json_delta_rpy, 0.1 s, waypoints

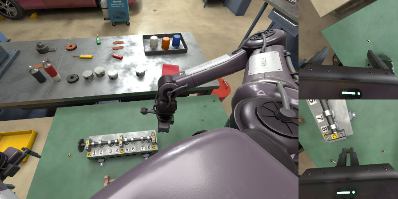R 306 -263 154, 0 0 -100, 77 -64 0, 9. L 479 305 182, 0 0 -100, 50 -87 0, 110. Base. Head -36 54. Camera 113 -45 791, 47 -34 -81, -59 -81 0

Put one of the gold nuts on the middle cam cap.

{"right": {"position": {"x": 14.9, "y": 48.8, "z": 20.9}, "rotation": {"roll": 0.0, "pitch": 0.4, "yaw": 13.1}, "grip": 0.00}, "left": {"position": {"x": 0.3, "y": 0.8, "z": -0.1}}, "base": {"forward": 0.1, "left": 0.3, "turn_left": 0.0}, "head": {"pan": 0.3, "tilt": 0.1}}
